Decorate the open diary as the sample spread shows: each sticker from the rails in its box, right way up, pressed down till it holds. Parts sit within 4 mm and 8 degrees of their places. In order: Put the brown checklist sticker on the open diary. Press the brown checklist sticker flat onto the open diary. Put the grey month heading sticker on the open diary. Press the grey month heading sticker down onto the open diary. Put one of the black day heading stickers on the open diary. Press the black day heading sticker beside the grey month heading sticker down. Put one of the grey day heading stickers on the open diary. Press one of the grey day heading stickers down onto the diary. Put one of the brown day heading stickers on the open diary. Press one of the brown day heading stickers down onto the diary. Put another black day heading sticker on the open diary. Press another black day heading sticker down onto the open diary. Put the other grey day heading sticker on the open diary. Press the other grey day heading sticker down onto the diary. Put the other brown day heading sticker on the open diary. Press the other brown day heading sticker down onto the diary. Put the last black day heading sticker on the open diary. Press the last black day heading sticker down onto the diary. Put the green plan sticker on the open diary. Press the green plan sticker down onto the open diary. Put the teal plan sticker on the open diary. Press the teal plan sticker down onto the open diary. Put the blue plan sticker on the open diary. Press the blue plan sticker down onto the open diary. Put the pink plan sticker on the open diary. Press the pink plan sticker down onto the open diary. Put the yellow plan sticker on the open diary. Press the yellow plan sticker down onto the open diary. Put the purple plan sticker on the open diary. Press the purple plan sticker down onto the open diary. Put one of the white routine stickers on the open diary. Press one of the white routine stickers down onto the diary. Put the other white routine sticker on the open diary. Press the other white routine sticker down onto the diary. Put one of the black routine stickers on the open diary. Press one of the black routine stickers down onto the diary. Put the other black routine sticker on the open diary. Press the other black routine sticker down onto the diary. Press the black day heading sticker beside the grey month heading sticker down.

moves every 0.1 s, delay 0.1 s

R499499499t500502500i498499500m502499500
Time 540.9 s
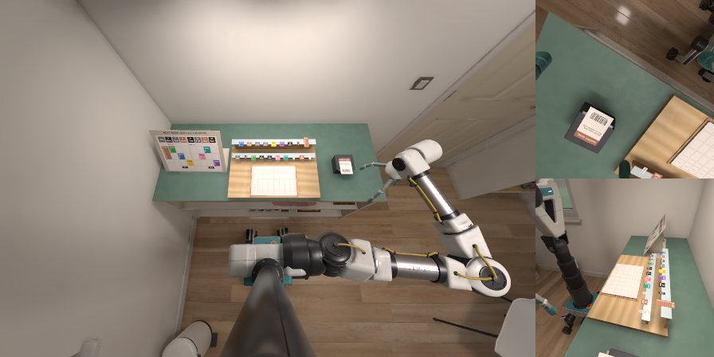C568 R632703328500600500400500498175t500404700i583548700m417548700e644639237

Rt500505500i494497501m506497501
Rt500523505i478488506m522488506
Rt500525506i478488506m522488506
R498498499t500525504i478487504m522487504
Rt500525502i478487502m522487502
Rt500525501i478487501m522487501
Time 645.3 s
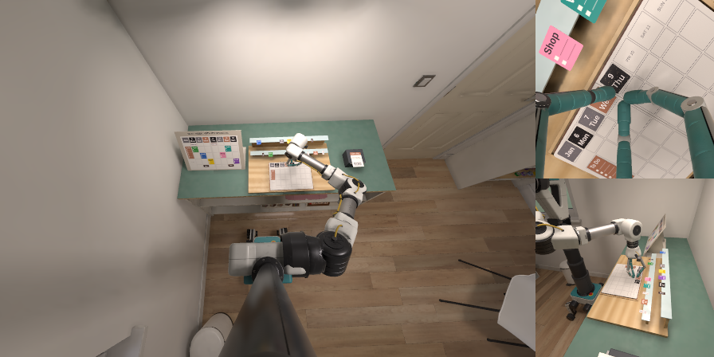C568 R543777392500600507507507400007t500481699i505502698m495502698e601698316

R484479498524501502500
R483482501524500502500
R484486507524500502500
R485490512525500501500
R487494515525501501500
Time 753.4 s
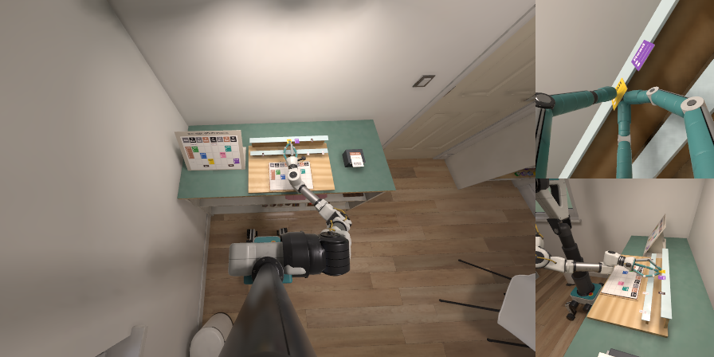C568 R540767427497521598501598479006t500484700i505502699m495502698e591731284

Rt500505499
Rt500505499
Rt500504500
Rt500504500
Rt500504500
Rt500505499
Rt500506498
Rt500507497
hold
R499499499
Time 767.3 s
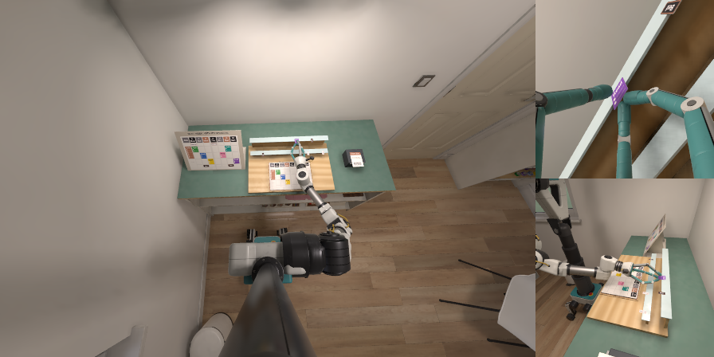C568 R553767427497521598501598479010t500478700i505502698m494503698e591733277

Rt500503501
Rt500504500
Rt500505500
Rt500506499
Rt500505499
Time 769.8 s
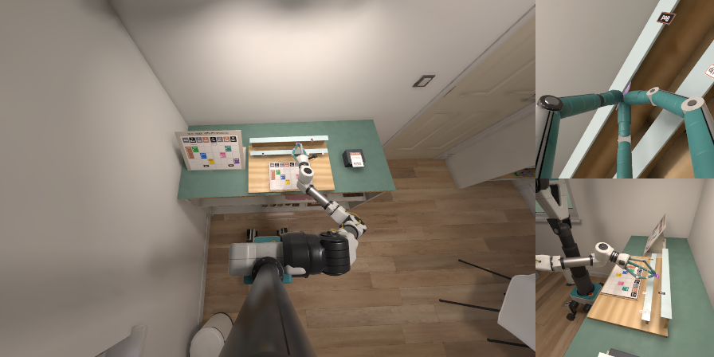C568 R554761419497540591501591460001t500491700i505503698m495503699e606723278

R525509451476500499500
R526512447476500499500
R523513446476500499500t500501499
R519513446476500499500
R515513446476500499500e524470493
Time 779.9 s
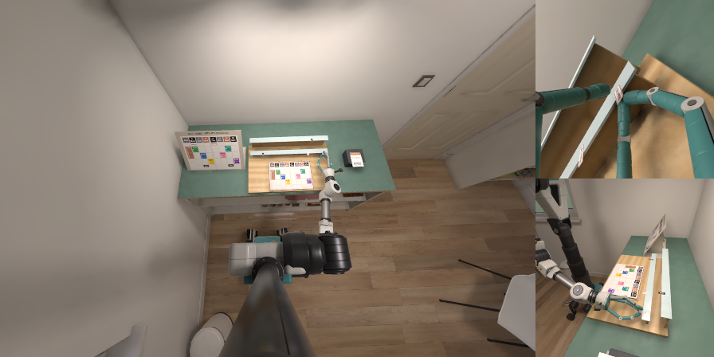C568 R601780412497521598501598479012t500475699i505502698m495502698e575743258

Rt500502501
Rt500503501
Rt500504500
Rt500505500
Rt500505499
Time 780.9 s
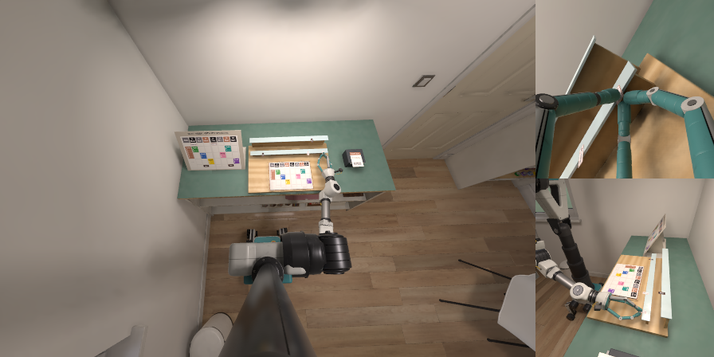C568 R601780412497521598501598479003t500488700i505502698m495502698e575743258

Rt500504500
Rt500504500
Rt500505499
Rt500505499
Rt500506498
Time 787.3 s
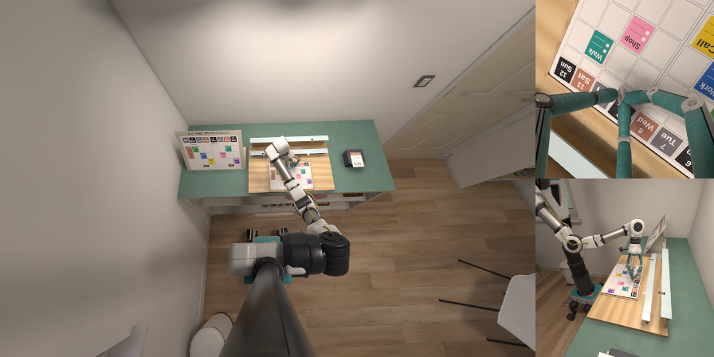C568 R546780390534594501406534496006t500484699i505502698m495502698e550729305

hold
hold
R498502499500500503500
R498505499500500506500
R497506499500500510500
R496505499500500512500
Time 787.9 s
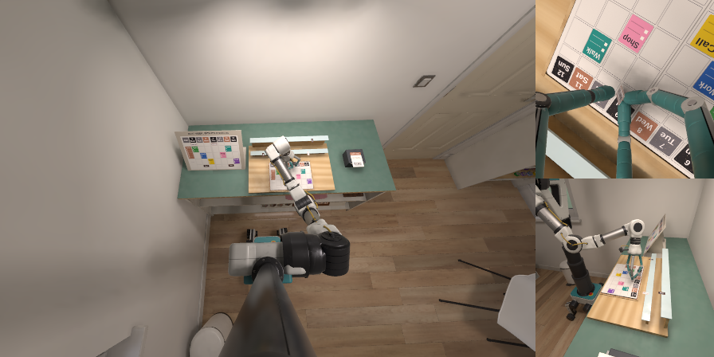C568 R545781390532595501405532496008t500480700i505502698m495502698e551729305

R496503499500501514500
R497503499500501515500
R498502499500500516500
R499503499499500515500
R499504498499500514500
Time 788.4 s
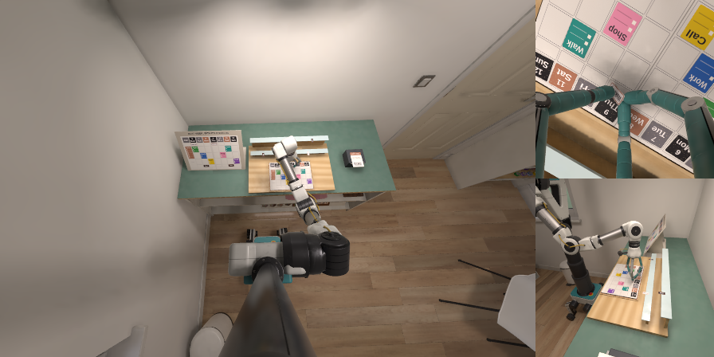C568 R543783391513599501401513497008t500480700i505502698m495502698e553731303

R499504499499500513500
R500505499500500512500
R500505499500500511500
R501507499500500509500
R500506499500500507500
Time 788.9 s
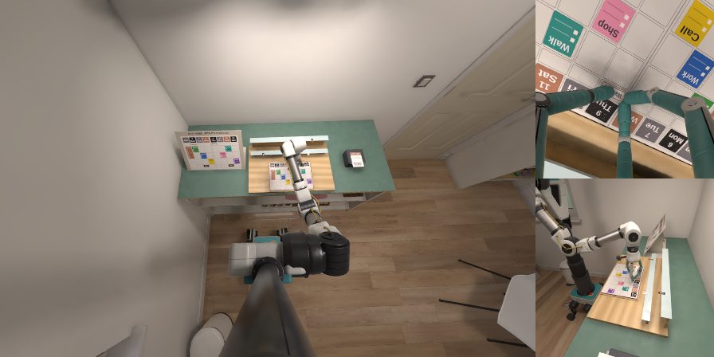C568 R542785391495600500400495497008t500480700i505503698m495503698e555732302

R498507499
hold
hold
Rt500499501
hold
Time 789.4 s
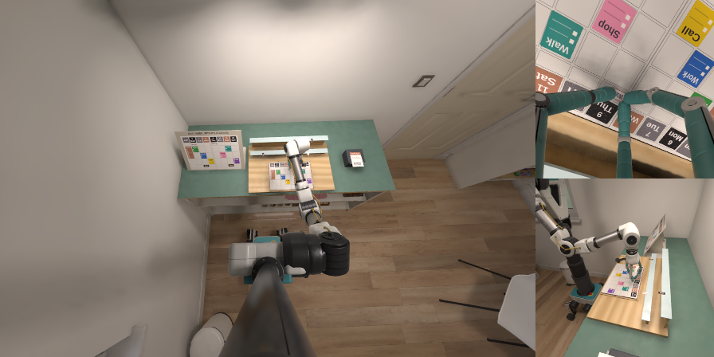C568 R542785391489599500401490497007t500482699i505502698m495502698e555732302

hold
R496498499t500499500
R497491499500499501500e497499501
R500488500503496498500
R505487501507492494500
R509491500511488490500
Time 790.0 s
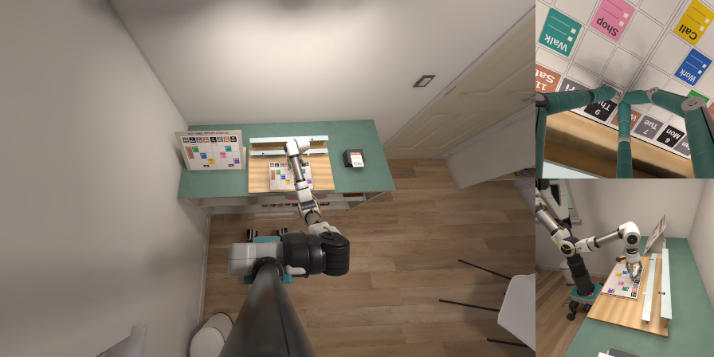C568 R541784391489599500401489496008t500481698i505502698m495502698e555732301

R510495501513486488500
R511498501514485487500
R511498502514485487500
R510498501514485487500
R510499501514485487500
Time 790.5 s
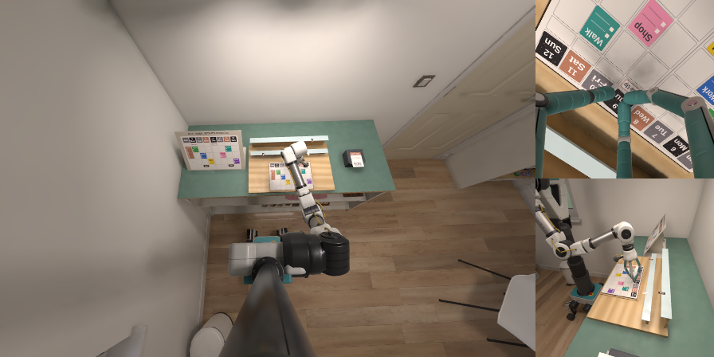C568 R547782393504599517403507477008t500481698i505502698m495502698e561735294

R511499501515485487500
R511500501515485487500
R512499501514485487500
R511499502514485487500
R511500502514485487500
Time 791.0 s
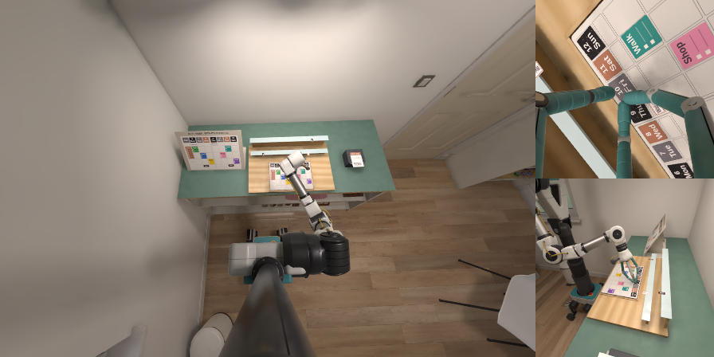C568 R553782395516591538413531461008t500481698i505502698m495502698e571738285

R511500502515485487500
R512500501515485487500
R513500501515485487500
R513500501514485487500
R513501502514485487500
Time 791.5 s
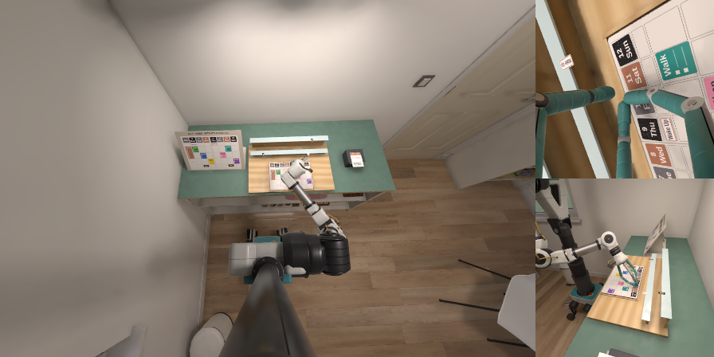C568 R558781398521578559430554453008t500481698i505502698m495502698e583738275

R513501502514485487500
R513501502515485487500e525494476
R513501502515485487500
R513501501515485487500
R514500502515485487500
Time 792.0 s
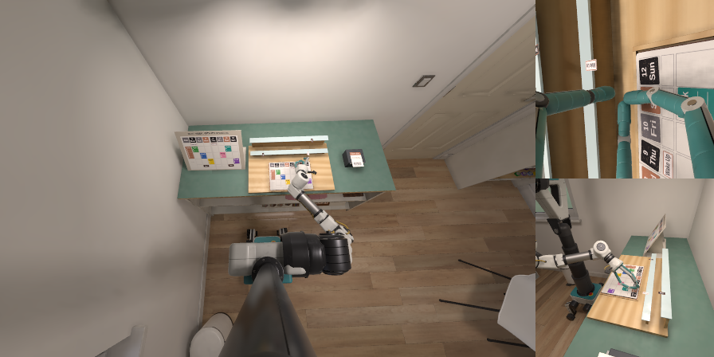C568 R564781400520561577452574454008t500481698i505502698m495502698e593735266

R514501502514484487500
R514501503514484487500
R514501503514485487500
R514500503515485487500
R514500503515485487500
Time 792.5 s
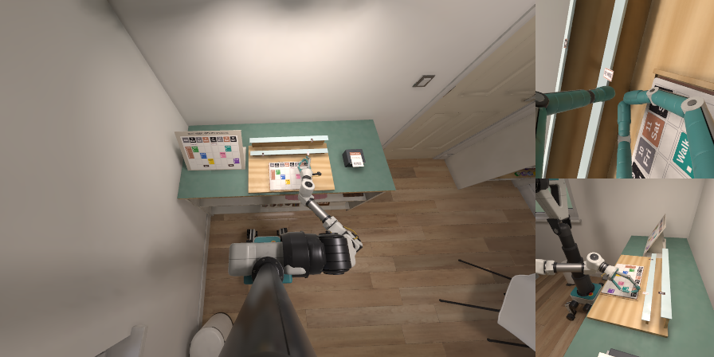C568 R569780403512541590477590462008t500481698i505502698m495502698e600732259

R514502502514484487500e515490497
R513504502512485488500
R510504501508489491500
hold
R501498499502497498500
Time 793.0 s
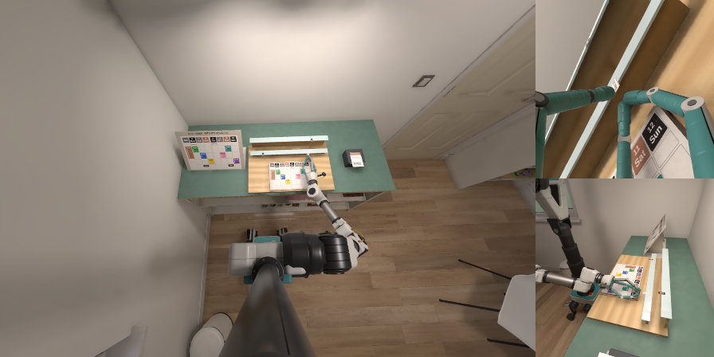C568 R574780405499523597499597477008t500481698i505502698m495502698e605729258

hold
hold
hold
R497498506
R495498512
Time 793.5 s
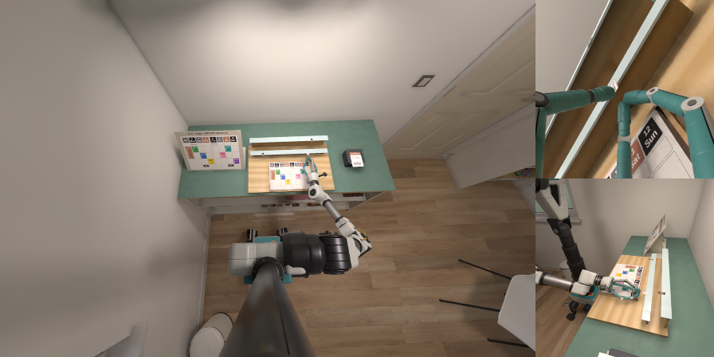C568 R574780405497521598501598479008t500481698i505502698m495502698e607727259

R495498515
R497498514
R498497509
R499496505
hold
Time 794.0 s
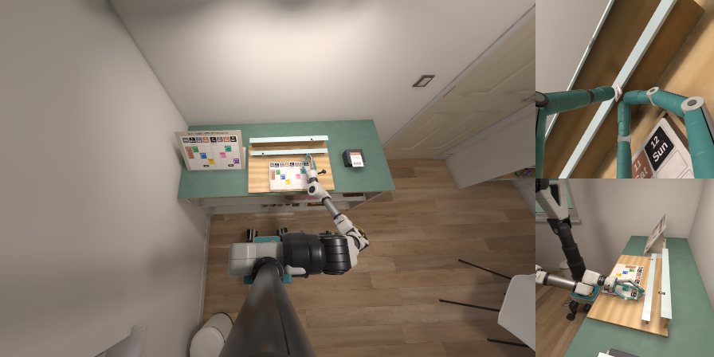C568 R573780410497521598501598479008t500481698i505502698m495502698e605728263

R499497500
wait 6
R498498499
hold
hold
hold
Rt500502501
hold
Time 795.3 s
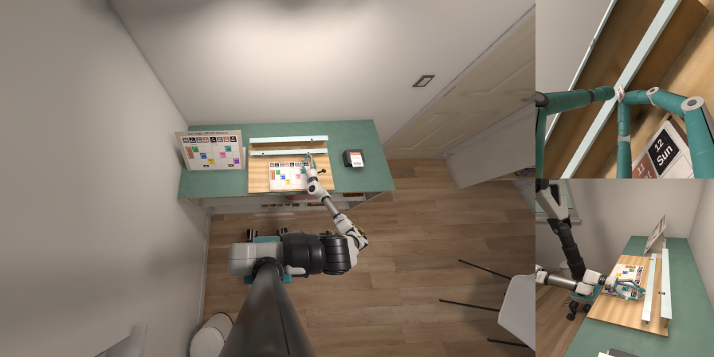C568 R573779411497521598501598479008t500481698i505502698m495502698e605728264

Rt500502501
Rt500502501
Rt500503501
Rt500504500
Rt500505499
Rt500505499
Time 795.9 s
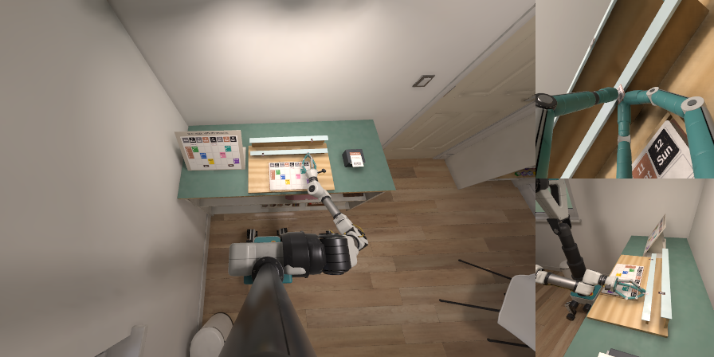C568 R573779411497521598501598479005t500486700i505502698m495502698e605728264

Rt500504500
hold
Rt500504500
Rt500505499
Rt500505498
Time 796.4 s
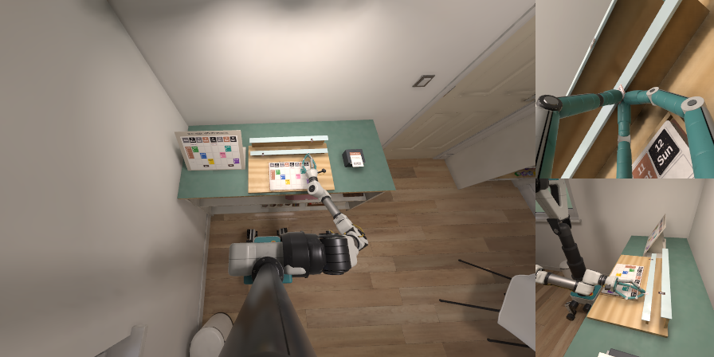C568 R573779411497521598501598479001t500491700i505502698m495503698e605728264

Rt500505498
Rt500505498
hold
Rt500504498
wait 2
R499496499t500504499
R499493499
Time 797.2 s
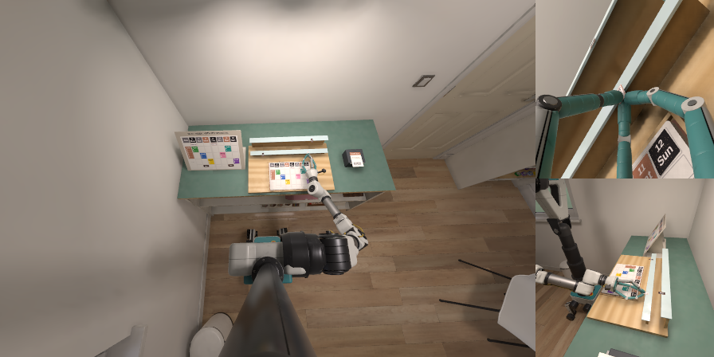C568 R573779411497521598501598479001t500491699i505503698m495503698e605728264

R499491499
R499489498500500500500t500503500
R499487493496500500500t500502500
R499484488493500500500t500501500
R499483485489500500500t500501500
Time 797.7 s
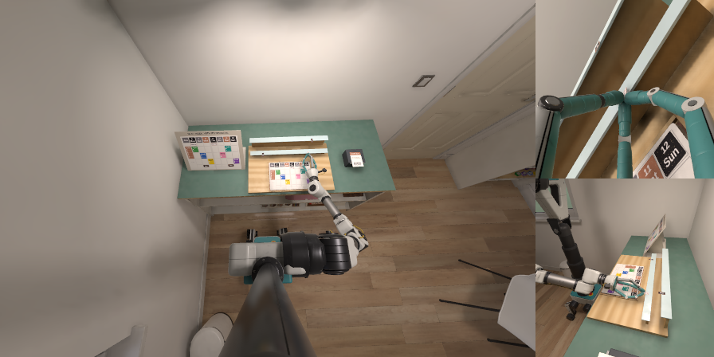C568 R573777410497522597501598478001t500492700i505503698m495503699e605728262

R498486484487500499500t500499500
R498492483484501499500e537470509
R493498483483505501500t500499499e531472515
R485501482484509503500
R477501486486514505500t500500499
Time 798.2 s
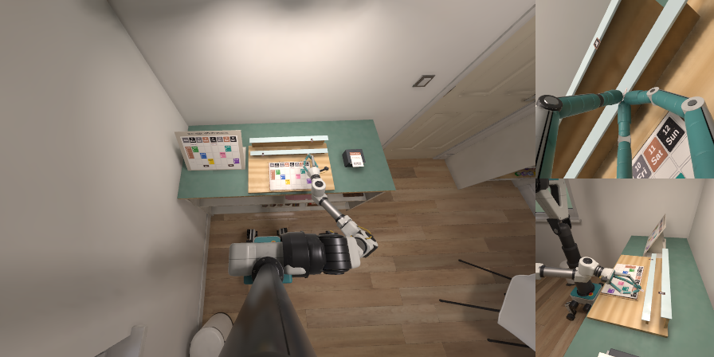C568 R573773404498539592500592461001t500491700i505503698m495503699e613722260

R472501490488518507500
R469501493490520508500t500501500
R468500494491521508500
R468500495491522507500
R468499495491522507500t500502500
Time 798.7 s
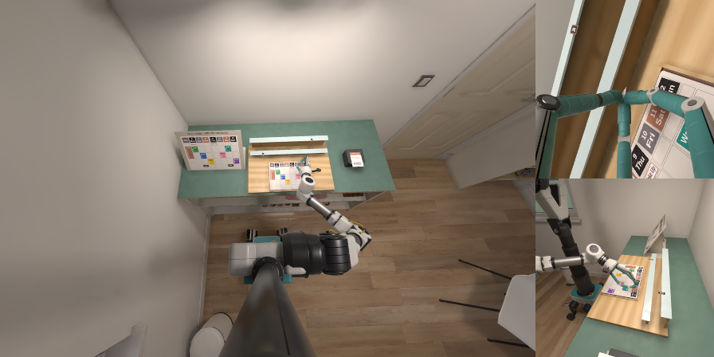C568 R564775400513554583481584448001t500490699i505503698m495503698e606726267

R468499496491522508500t500503501
R469500496491521508500
R470499496491521508500
R470499496491521508500t500501499
R470499496491522508500t500499499
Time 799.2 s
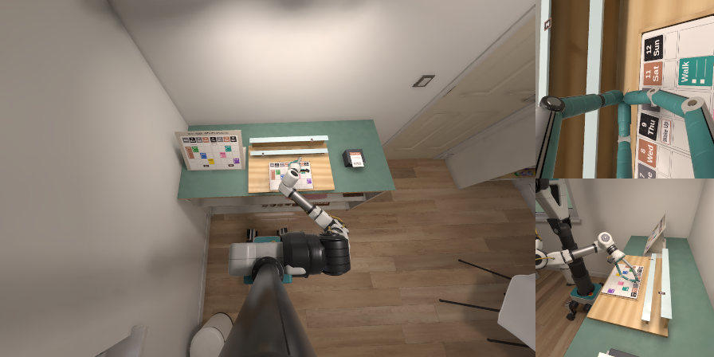C568 R553776397529566569456573448001t500492701i505503698m495503699e585736276

R469500497491522507500t500497499
R470500497491522507500t500498499
R470499497491521507500t500500499
R471499497491521508500t500502500
R471500496491521508500
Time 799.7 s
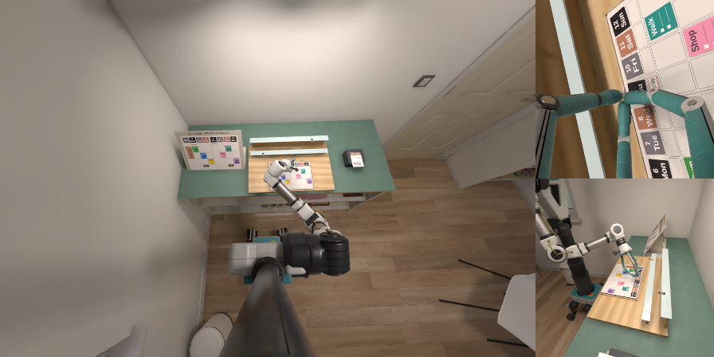C568 R542777395539578549434561456002t500489699i505502698m495502698e563739286

R471500497492521508500
R471500497492521508500t500502500
R472500497492521508500t500503500
R472500497491521508500
R472500497491521508500t500503499
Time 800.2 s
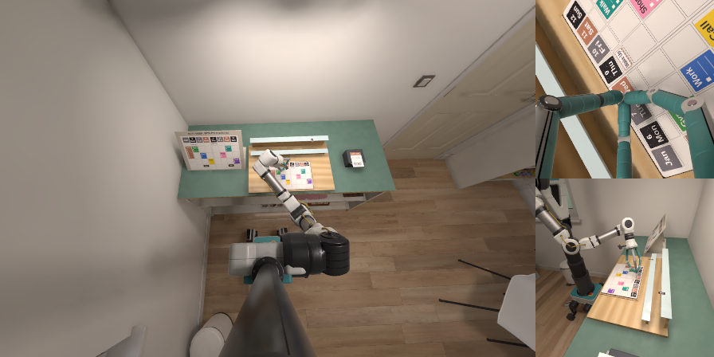C568 R531778393541587527417548472001t500491700i505503698m495503698e544735295

R472500497491521508500
R474500497492520507500t500501498
R477500497493517506500e477480520
R485499497495512504500t500499499
R492499498t500499500
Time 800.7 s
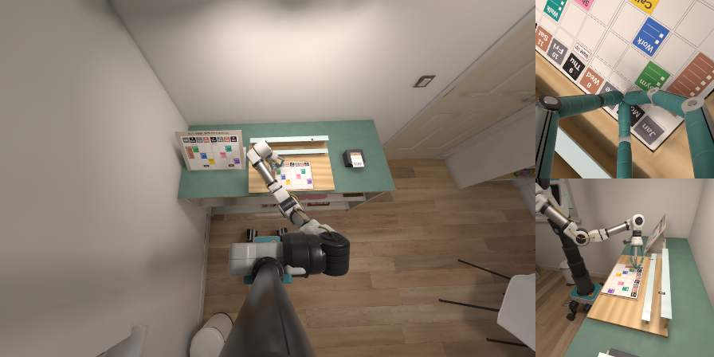C568 R521780390536593505407537493001t500491699i505503698m495503699e529727304

Rt500500501
Rt500503501
Rt500502501
Rt500503500
hold
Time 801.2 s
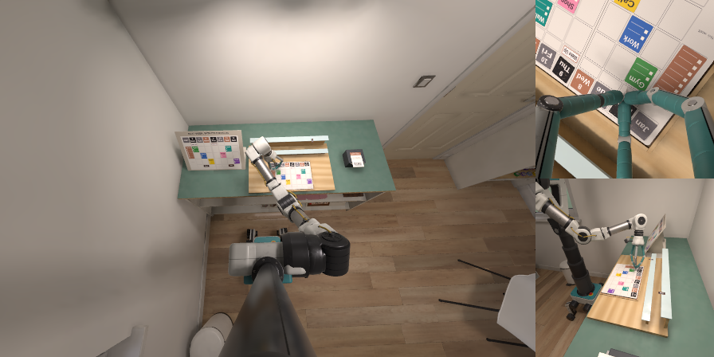C568 R519780389535594501406535497001t500491700i505503698m495503699e528725306

Rt500497499
Rt500497499
hold
Rt500497499
Rt500496500
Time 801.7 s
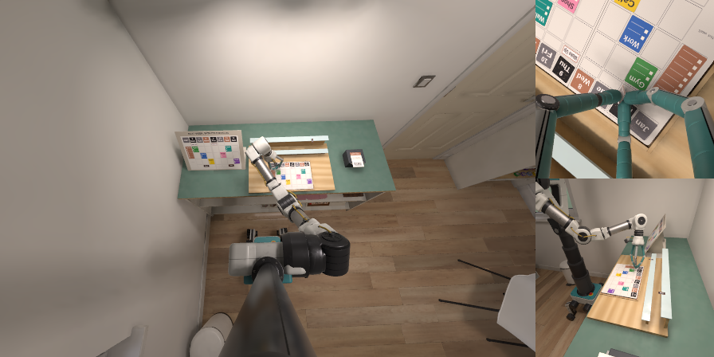C568 R519780389534594501406535497002t500489699i505502698m495502698e528725306

Rt500495500
Rt500494501
hold
hold
Rt500499500
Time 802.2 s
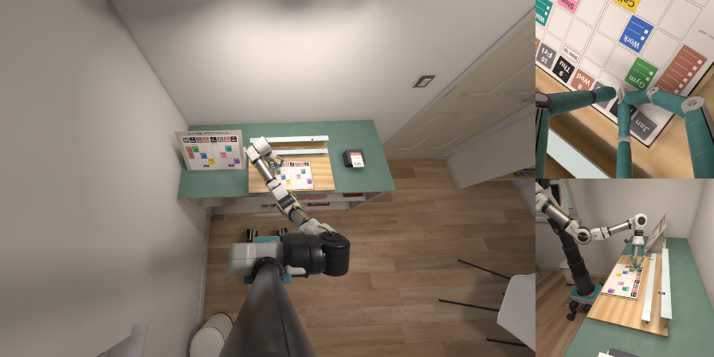C568 R519780389535594501406535497008t500481700i505502698m495502698e528725306

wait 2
R499502499500500503500
R498505499500500506500
R498507499500500510500
R497506499500500513500
R497504499500500515500
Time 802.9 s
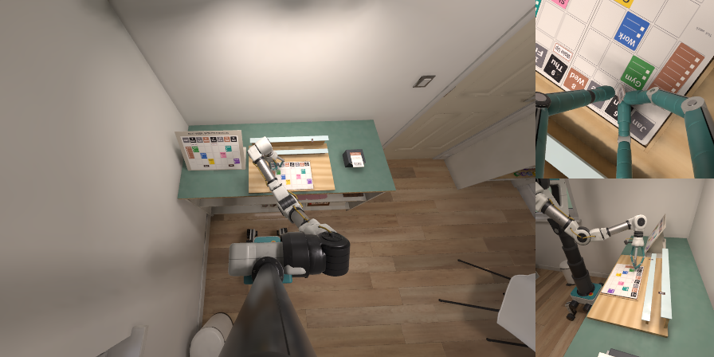C568 R518782389528596500404528497008t500480700i505502698m495502698e529726305

R498502499500500515500
R498502499500500515500
R498503499500500515500
R499504499500500514500
R499505499499500513500
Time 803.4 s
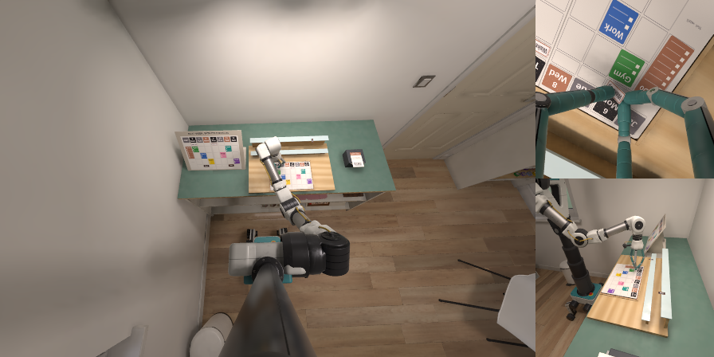C568 R516784389507600500400507497008t500480700i505502698m495502698e531729302

R500505499499500512500
R500506499500500511500
R500507499500500509500
R500506499500500507500
hold
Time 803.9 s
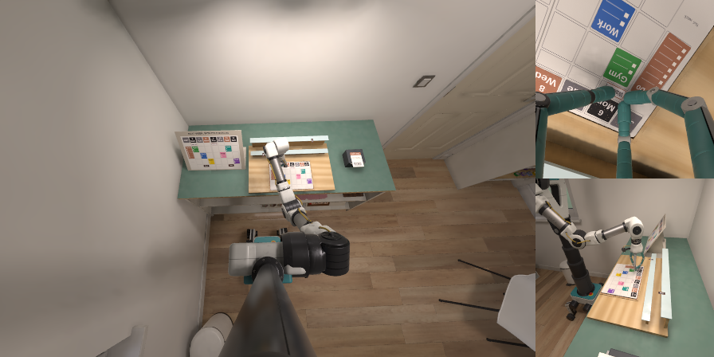C568 R515785390491600500400491497008t500481699i505502698m495502698e533730301

R497507499
hold
hold
R497498499
R499489499500499501500
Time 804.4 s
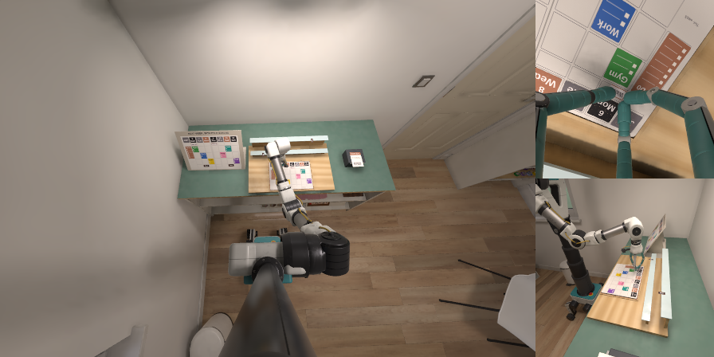C568 R515786391489599500401489497007t500481698i505502698m495502698e533730302

R506483499504495498500
R515480498508491493500
R523481497512487489500
R526483497513486488500
R528485498514485487500
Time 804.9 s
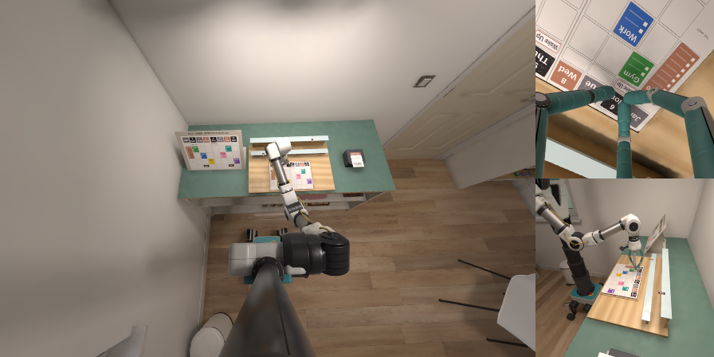C568 R521780390496600508401497486008t500480700i505502698m495502698e537732299

R528486498514485487500
R528486497514485486500
R528487497514485486500
R528487497514485487500e534511477
R528487498514485487500
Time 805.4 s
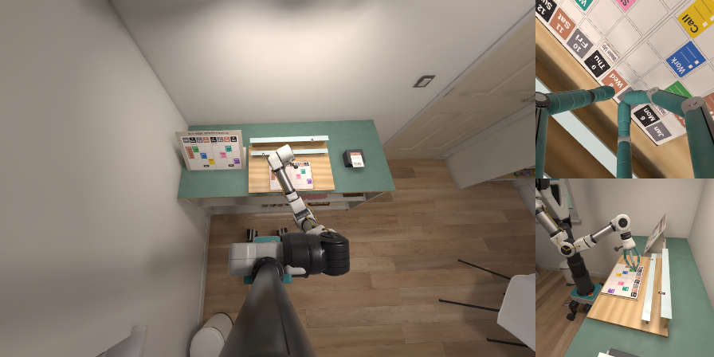C568 R533774391511595528408520468008t500480700i505502698m495502698e549738291

R528487498514485487500
R528487499515485487500
R529489502515485487500
R529492505515485486500
R528494510514485486500
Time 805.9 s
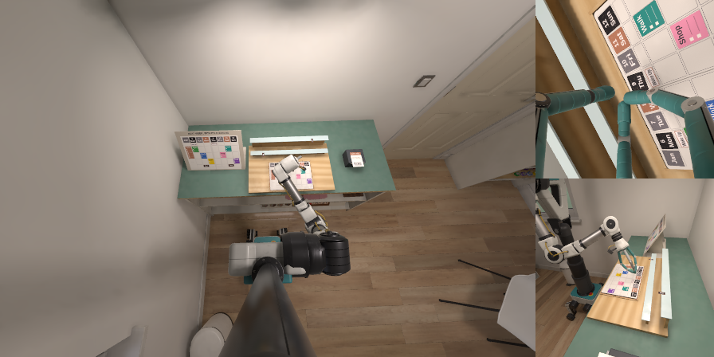C568 R546769393519585550422544456008t500480700i505502698m495502698e565741281

R526497513514485486500
R525499516514485487500
R524501518515485487500
R524501519515485487500
R524502519515484487500e535489483
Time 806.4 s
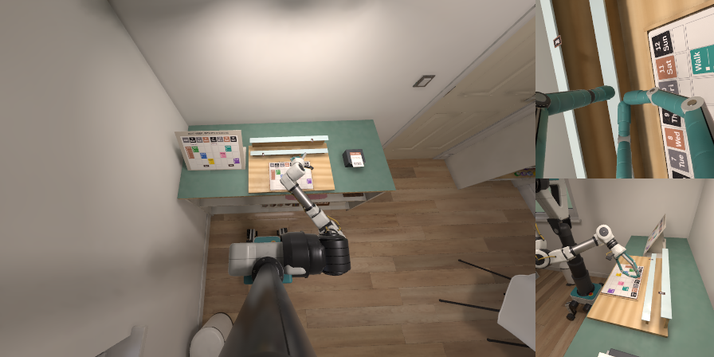C568 R557767400522569569442566453008t500480700i505502698m495502698e582738274

R524501519514484487500
R524502519514484487500
R525501520515485487500
R525502520515485487500
R525502520515485487500
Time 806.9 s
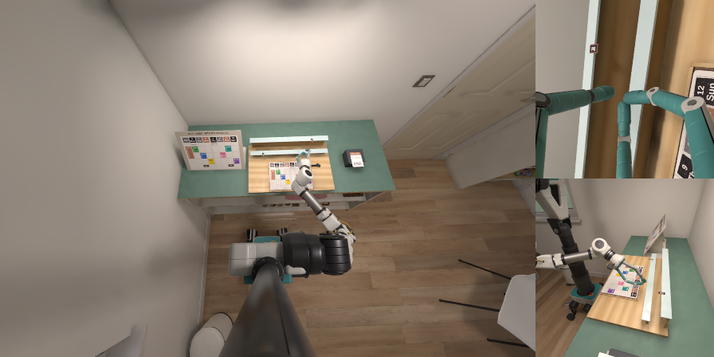C568 R567767410516550585466584458008t500480700i505502698m495502698e594734268

R525501520515484487500
R525500521515484487500
R525500521515485487500
R521501517512487488500
R515500515510488490500e447528494
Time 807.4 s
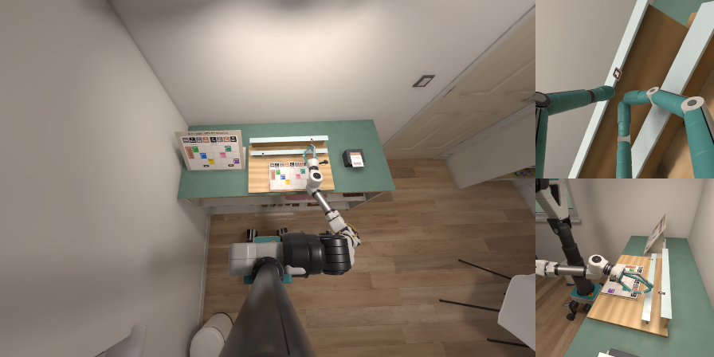C568 R576766420504528596490596472008t500480700i505502698m495502698e598732265

R512503510507491492500e426533495
R508505504e432528497
R504505498
R501501497501499499500
hold
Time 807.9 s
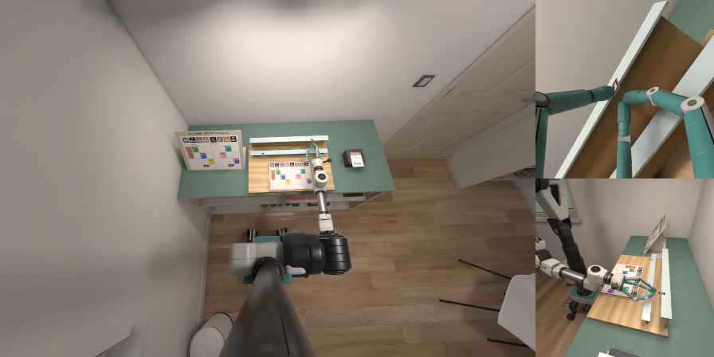C568 R580767423497521598501598479008t500480700i505502698m495502698e579742263

hold
R499497500500500500500
hold
hold
hold
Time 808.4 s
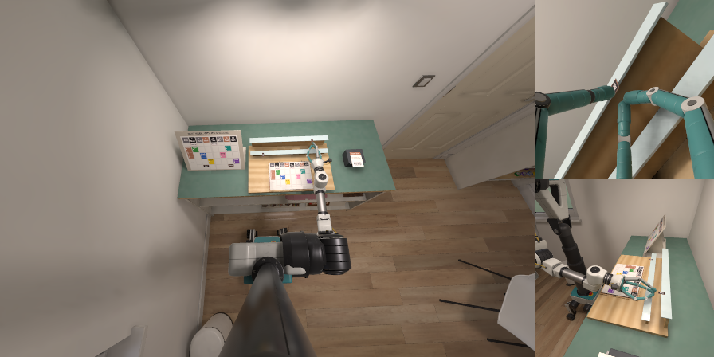C568 R581767423497521598501598479008t500480700i505502698m495502698e576742264

R498498500
R497498505
R496499510
R496499513
R497499513
R499497509
